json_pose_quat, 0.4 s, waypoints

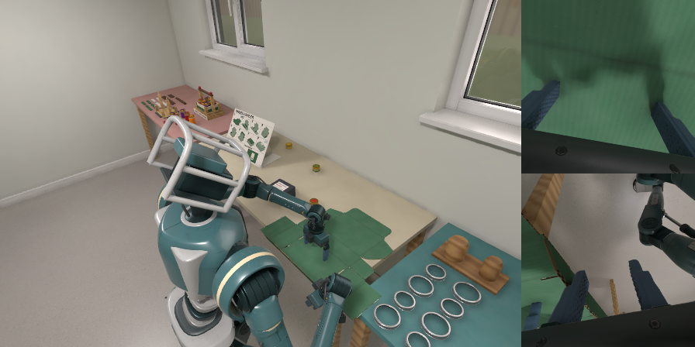R 308 -176 856, 0 48 -88, -100 0 0, 49. L 495 17 815, 1 0 -100, -2 -100 0, 110. Base. Camera -149 -639 1829, 43 71 -55, 82 -56 -8
{"right": {"position": [0.308, -0.176, 0.856], "rotation": [0.173, -0.685, 0.686, 0.174], "gripper": 0.049}, "left": {"position": [0.495, 0.017, 0.815], "rotation": [0.000, 1.000, -0.012, 0.005], "gripper": 0.110}, "base": [0.000, 0.000, 0.000]}

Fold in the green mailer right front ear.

{"right": {"position": [0.328, -0.175, 0.859], "rotation": [0.173, -0.687, 0.684, 0.174], "gripper": 0.069}, "left": {"position": [0.492, 0.018, 0.807], "rotation": [-0.001, 1.000, -0.016, 0.001]}}
